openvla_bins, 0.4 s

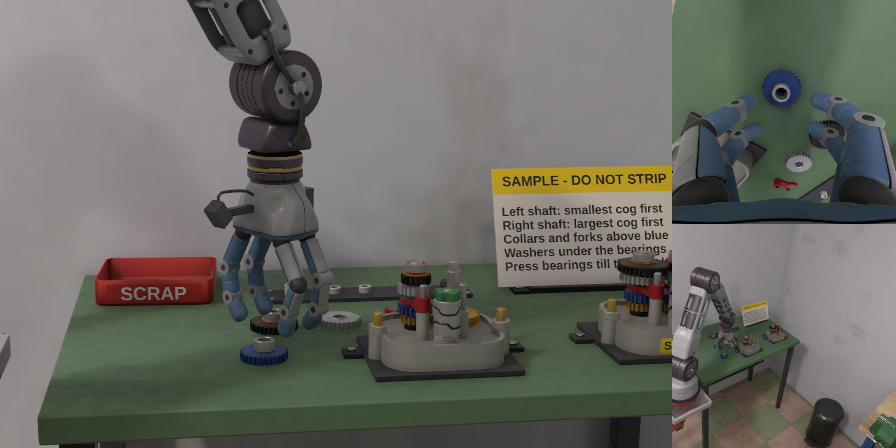R -67 98 1233, -1 98 22, -72 -16 68, 57, tips 19 -36 147, 18 36 147, -18 35 146, -18 -36 146. Camera 406, 0 -98 -21

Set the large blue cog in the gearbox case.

128 131 128 128 128 128 114 128 128 128 128 128 128 128 128 128 128 128 128
